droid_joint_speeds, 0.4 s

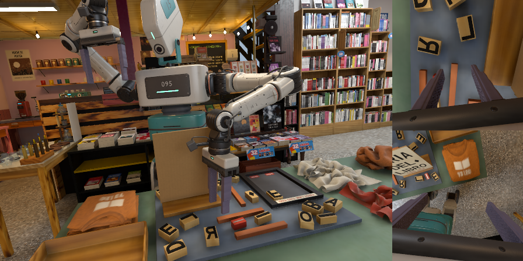R joints 155 34 -114 99 -37 100 -122, 338 -156 483, 0 0 -100, 0 -100 0, 128. L joints 87 50 -106 103 86 -69 1, 453 230 72, 2 -6 -100, -79 -61 3, 59. Torso joints 394. Base. Camera 1018 297 423, -96 -20 -20, -19 98 -8

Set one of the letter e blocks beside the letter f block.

[0.00, 0.00, 0.00, 0.00, 0.00, 0.00, 0.00, 0.00, -0.05, -0.83, 0.11, -0.70, 0.11, -0.16, 0.71, 0.54, 0.000, 0.000, 0.000, 0.000]
